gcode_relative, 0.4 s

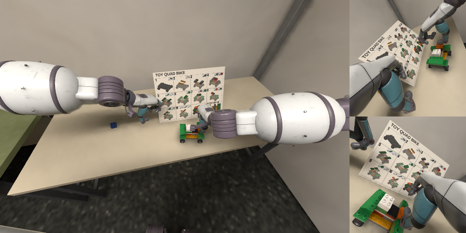R 608 -89 97, 17 2 -99, 98 12 17, 25, tips 24 26 133, 25 90 135, 9 54 93. L 589 169 135, 2 -1 -100, -82 58 -2, 26, tips 24 -26 134, 25 -90 135, 9 -54 93. Base. Head 6 51. Camera 218 8 606, 63 7 -77, 11 -99 0

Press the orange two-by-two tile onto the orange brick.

T1 G91 G1 X-12.5 Y-3.7 Z6.1 A-0.3 B2.7 C0.0 S26.1
T2 G91 G1 X0.0 Y0.0 Z0.0 A0.0 B0.0 C0.0 S25.9
